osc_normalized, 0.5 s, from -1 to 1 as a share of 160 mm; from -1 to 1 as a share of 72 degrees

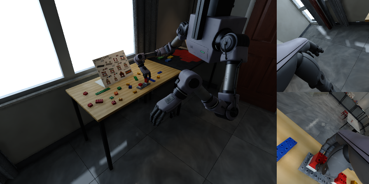R 275 -453 65, 0 1 -100, -55 84 1, 25, tips 15 27 124, 22 67 125, 5 67 125, -12 43 56, -28 40 51. L 460 340 287, 0 0 -100, -100 0 0, 96, tips 15 12 123, 26 -105 124, 5 -106 125, -16 -106 122, -40 -102 103. Base. Camera 717 821 789, -22 -80 -55, -96 27 -1

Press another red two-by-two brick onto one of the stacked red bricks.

[0.000, 0.000, 0.005, 0.000, 0.000, 0.000, 0.26, -0.017, -0.191, 0.056, 0.010, 0.118, 0.024, 0.000, 0.116, 0.032, -0.001, -0.001, 0.007, 0.000, 0.000, 0.000, 0.000, 0.000, 0.000, 0.000, 0.000, 0.000, -1.00, 0.000, 0.000, 0.000, 0.000, 0.000, 0.000, 0.000, 0.000, 0.000, 0.000, 0.000, 0.000, 0.000, 0.000, 0.000, 0.000, 0.000, 0.000]
